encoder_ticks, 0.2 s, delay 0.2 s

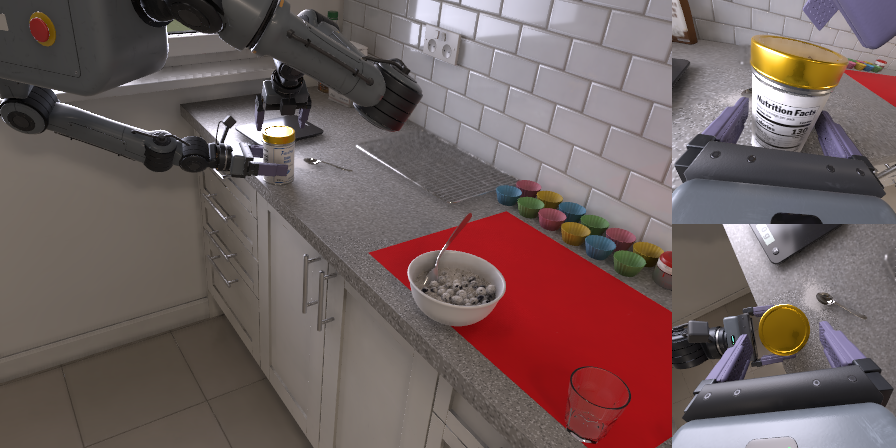R joints 41 48 -52 119 -70 -35 -85, 461 -145 1068, 38 32 -87, 65 -76 0, 94. L joints 17 15 -69 80 13 1 -154, 471 -133 958, 64 -75 -17, -76 -65 1, 94. Torso joints 671. Base. Camera -719 -775 1581, 80 32 -51, 40 -92 5
2511,2598,1460,3403,1254,1652,1079,94,2245,2219,1265,2957,2197,2064,293,94,671,0,0,2048

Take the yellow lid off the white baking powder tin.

2490,2567,1440,3342,1315,1630,1007,94,2259,2192,1265,2918,2193,2073,296,54,671,0,0,2048
